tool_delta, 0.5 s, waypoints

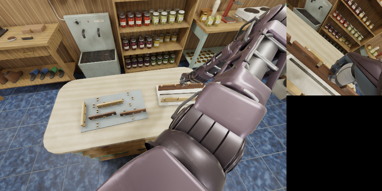R 252 548 474, 0 100 0, -8 0 100, 3, tips 13 32 105, 19 47 106, 6 47 106, -8 34 49, -17 32 45. Base. Head -44 55. Camera 679, 0 82 58, 100 0 0

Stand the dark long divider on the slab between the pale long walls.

R493502501500499502497t502519491i498489496m499492496r500500500l500500500 B500500500 E500500
